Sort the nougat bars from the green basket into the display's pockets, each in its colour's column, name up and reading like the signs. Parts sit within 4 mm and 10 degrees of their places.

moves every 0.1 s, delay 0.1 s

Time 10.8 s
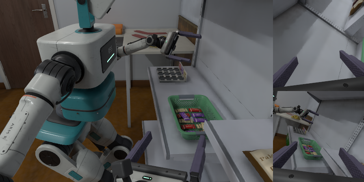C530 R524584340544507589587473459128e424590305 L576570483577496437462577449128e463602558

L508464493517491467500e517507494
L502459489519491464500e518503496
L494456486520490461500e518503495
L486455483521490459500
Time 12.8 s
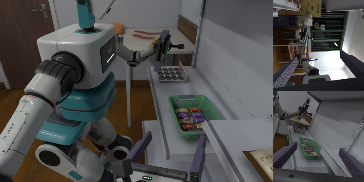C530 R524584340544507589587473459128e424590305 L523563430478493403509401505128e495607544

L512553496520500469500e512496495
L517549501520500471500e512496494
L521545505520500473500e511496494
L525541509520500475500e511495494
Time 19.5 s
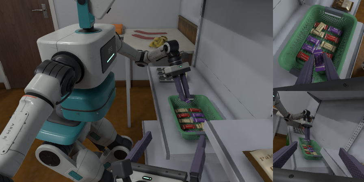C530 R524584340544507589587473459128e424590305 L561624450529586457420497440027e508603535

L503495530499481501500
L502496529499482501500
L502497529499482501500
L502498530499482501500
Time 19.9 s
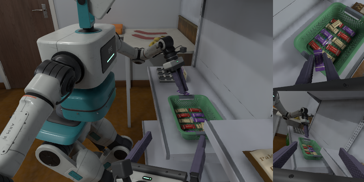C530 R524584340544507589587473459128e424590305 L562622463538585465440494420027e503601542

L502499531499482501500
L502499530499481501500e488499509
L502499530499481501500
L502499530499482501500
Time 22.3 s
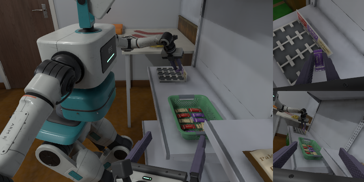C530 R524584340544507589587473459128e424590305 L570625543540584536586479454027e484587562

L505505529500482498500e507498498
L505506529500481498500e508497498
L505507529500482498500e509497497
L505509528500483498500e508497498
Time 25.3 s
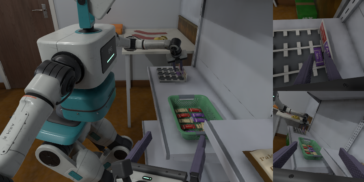C530 R524584340544507589587473459128e424590305 L574634562525583550596474494032e489586560

L499494472500518502500
L500494472500519501500
L500495472501519501500
L499495472501519501500
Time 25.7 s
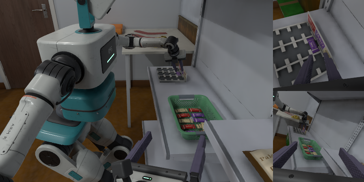C530 R524584340544507589587473459128e424590305 L574630550536583542592477467033e487583562

L500496471500519502500
L500496471500518502500
L500496471501518501500
L500496471501519501500
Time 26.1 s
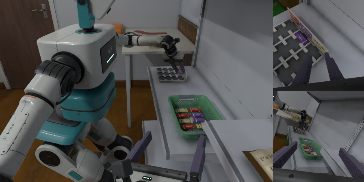C530 R524584340544507589587473459128e424590305 L573628537545584531579479442038e486581563

L500496471501519501500
L501497471501519501500
L501498471501519501500
L501498471501518500500
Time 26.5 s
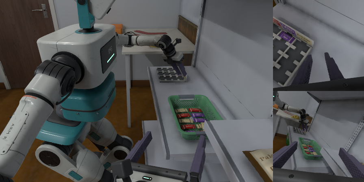C530 R524584340544507589587473459128e424590305 L573626524551584519559482421038e486581563

L500498471501518500500
L501497471501519501500
L501497471501519501500
L501499471501519500500
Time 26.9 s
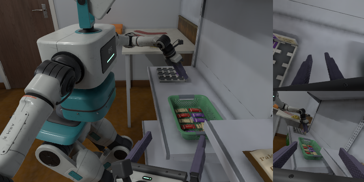C530 R524584340544507589587473459128e424590305 L573625511554584506534484407038e488582562

L501499471501519500500
L501498471501518500500
L502499471501518500500
L502499471501519500500
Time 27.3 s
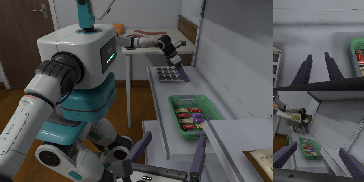C530 R524584340544507589587473459128e424590305 L574624498553584492507486401038e491585560

L501499471501519500500
L501500471501519499500
L502500471501519499500
L502499472501518499500
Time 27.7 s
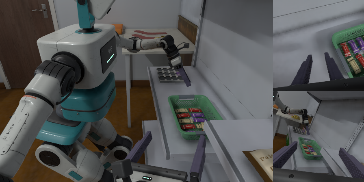C530 R524584340544507589587473459128e424590305 L574624485549584479477489403038e496588556

L502499471501518499500
L502500471501519499500
L502501471501519499500
L502500471501518499500
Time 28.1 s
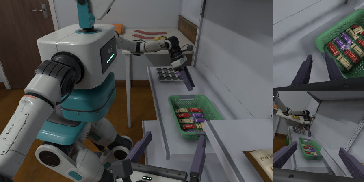C530 R524584340544507589587473459128e424590305 L575624472542584467451491414038e502591550

L502500471501518499500
L502501472500519499500
L501501472500519499500
L501501471501518498500
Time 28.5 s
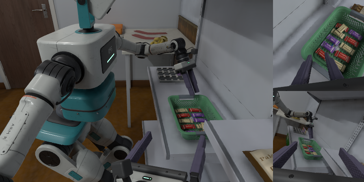C530 R524584340544507589587473459128e424590305 L576624459532584457428493431038e509593543

L502501471501518498500
L502502472500518499500
L501502472500519499500
L501502471500519498500
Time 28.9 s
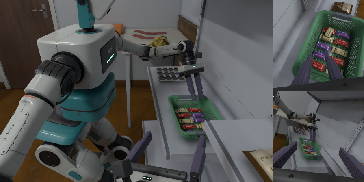C530 R524584340544507589587473459128e424590305 L576625446521584450411495454038e516594533

L501502471500518498500
L502503471500518498500
L502504471500518498500
L502504472500518498500
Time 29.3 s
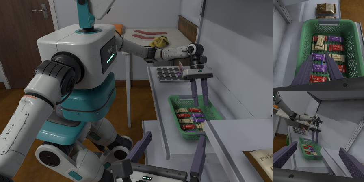C530 R524584340544507589587473459128e424590305 L577626433508584446402497482038e523593522

L501504471500518498500
L501505470500517499500
L501506471500513499500
L501505474500508499500
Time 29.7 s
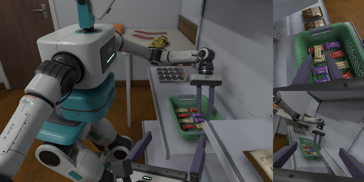C530 R524584340544507589587473459128e424590305 L577628420494584446400499510038e529590507

L500504485500504499500
L500501495
hold
hold
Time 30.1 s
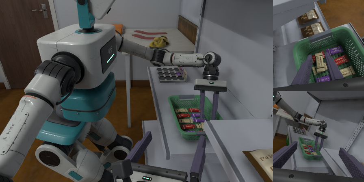C530 R524584340544507589587473459128e424590305 L577630413490584447402500518038e531589500

L501510501500498500500
L501520501500497500500
L501522500
L500518500
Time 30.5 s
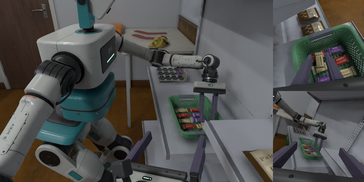C530 R524584340544507589587473459128e424590305 L577634413491584446401500516038e530591501

L500514500
L500509500
L500504499
L500501500
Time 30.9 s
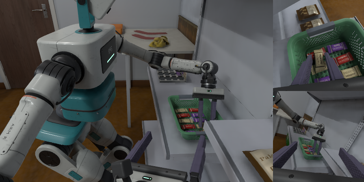C530 R524584340544507589587473459128e424590305 L577640413492584446401500515038e529593500

hold
L500500500500500500485
hold
hold
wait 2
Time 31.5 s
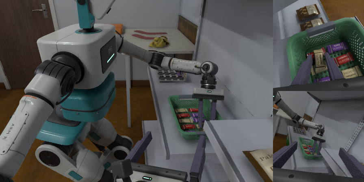C530 R524584340544507589587473459128e424590305 L577641413492584446401500515034e528593500

hold
hold
L500500500499500500495
hold
hold
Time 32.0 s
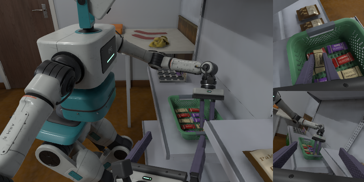C530 R524584340544507589587473459128e424590305 L577641413492584446401500515027e528594500

hold
L500492500
L500484503
L500478516500499499500
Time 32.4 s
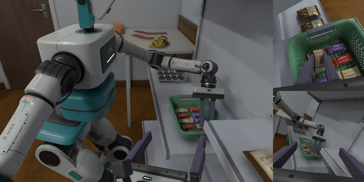C530 R524584340544507589587473459128e424590305 L577638413492583446401500515027e529593501

L499477531
L498479543500499498500
L498482549500499497500e488500539
L498486552500498498500
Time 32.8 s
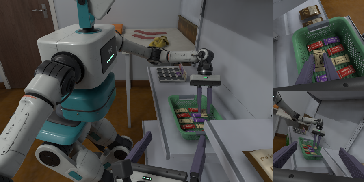C530 R524584340544507589587473459128e424590305 L577629428496584446401504513027e527591512

L498488553499498498500
L498489553499499498500
L498490553500499498500
L497493553500498497500
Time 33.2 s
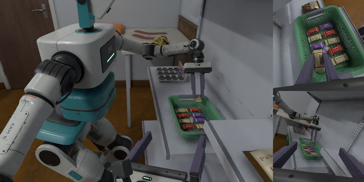C530 R524584340544507589587473459128e424590305 L577623452501583445401508510027e520590531

L496495554500498497500
L496496554500499497500
L495497553500499497500
L495500554500498498500
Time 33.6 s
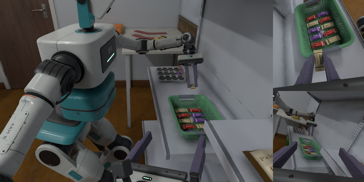C530 R524584340544507589587473459128e424590305 L575621476507583444401513507027e509587546

L496502554500498498500
L497504554500498497500
L498505554500498497500
L498506554500499497500
